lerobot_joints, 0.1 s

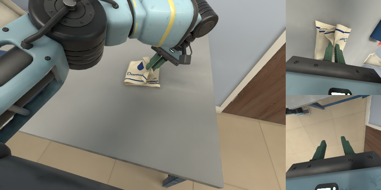R joints 147 59 -88 113 -73 103 -33, 466 -289 152, 1 0 -100, 100 -1 1, 46. L joints 137 -8 -115 46 99 -110 57, 608 82 47, -11 56 -82, -12 81 57, 9. Torso joints 254. Base. Head 14 52. Camera 232 18 366, 60 15 -79, 24 -97 0
{"right_j1.pos": 146.6, "right_j2.pos": 58.6, "right_j3.pos": -88.1, "right_j4.pos": 112.7, "right_j5.pos": -72.9, "right_j6.pos": 103.0, "right_j7.pos": -33.4, "right_grip.pos": 42, "left_j1.pos": 137.4, "left_j2.pos": -8.2, "left_j3.pos": -115.0, "left_j4.pos": 46.1, "left_j5.pos": 99.0, "left_j6.pos": -109.8, "left_j7.pos": 56.6, "left_grip.pos": 8, "t1.pos": 253.6, "forward.pos": 0.0, "left.pos": 0.0, "turn_left.pos": 0.0, "pan.pos": 14.0, "tilt.pos": 52.0}

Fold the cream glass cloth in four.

{"right_j1.pos": 146.6, "right_j2.pos": 58.7, "right_j3.pos": -88.1, "right_j4.pos": 112.7, "right_j5.pos": -72.9, "right_j6.pos": 103.0, "right_j7.pos": -33.5, "right_grip.pos": 42, "left_j1.pos": 135.4, "left_j2.pos": -10.4, "left_j3.pos": -115.2, "left_j4.pos": 42.6, "left_j5.pos": 98.1, "left_j6.pos": -109.2, "left_j7.pos": 55.8, "left_grip.pos": 5, "t1.pos": 253.6, "forward.pos": 0.0, "left.pos": -0.1, "turn_left.pos": 0.0, "pan.pos": 14.0, "tilt.pos": 52.0}
